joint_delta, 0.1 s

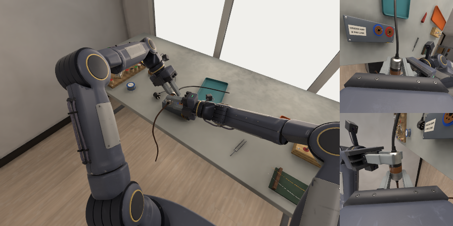R joints -11 65 32 83 70 30 138, 480 274 171, 0 99 -15, 0 -15 -99, 30. L joints 24 33 11 69 11 82 -17, 529 276 172, 0 -61 -79, -1 -79 61, 30. Torso joints 444. Camera 43 39 656, 58 31 -75, 47 -88 0

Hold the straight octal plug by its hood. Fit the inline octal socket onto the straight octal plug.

R502500503504502502497470 L502500501498502497497470
